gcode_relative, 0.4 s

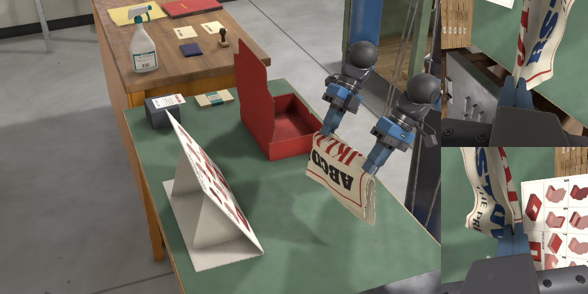R 462 -70 272, 62 -2 -79, 75 -26 60, 3. L 525 105 268, 57 -20 -80, -75 26 -60, 5. Base. Camera 1541 669 1094, -57 -61 -55, -70 71 -6

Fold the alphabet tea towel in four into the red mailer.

T1 G91 G1 X0.4 Y0.2 Z-0.2 A-0.3 B-0.3 C0.0 S0.0
T2 G91 G1 X0.0 Y0.0 Z0.0 A0.0 B0.0 C0.0 S5.8
M100 (base) -32.5 -38.0 -4.4
